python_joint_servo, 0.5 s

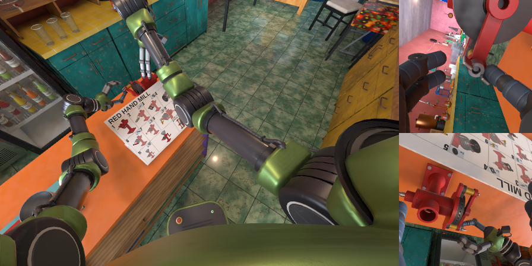R joints -25 65 62 -22 -99 -142, 722 50 349, -9 8 -99, -93 34 11, 126, tips 0 -75 146, 12 74 147, -12 74 147. L joints 19 41 51 50 -82 -65, 802 249 181, 66 -75 0, -17 -14 -98, 41, tips 0 29 146, 12 -29 147, -12 -29 146. Torso joints 653. Base. Camera 100 -14 782, 49 -12 -87, -23 -97 0
right.servo_j([-0.435, 1.126, 1.079, -0.379, -1.729, -2.487])
right.gripper.move(0.126)
right.move_thumb(0.000, -0.075, 0.146)
right.move_index(0.012, 0.074, 0.147)
right.move_middle(-0.012, 0.074, 0.147)
left.servo_j([0.339, 0.719, 0.888, 0.877, -1.439, -1.136])
left.gripper.move(0.041)
left.move_thumb(0.000, 0.029, 0.146)
left.move_index(0.012, -0.029, 0.147)
left.move_middle(-0.012, -0.029, 0.146)
torso.move(0.653)
base.move(0.000, 0.000, 0.000)

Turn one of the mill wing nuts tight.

right.servo_j([-0.435, 1.124, 1.086, -0.379, -1.732, -2.488])
left.servo_j([0.346, 0.769, 0.741, 0.963, -1.531, -1.021])
left.gripper.move(0.043)
left.move_thumb(0.000, 0.031, 0.146)
left.move_index(0.012, -0.028, 0.147)
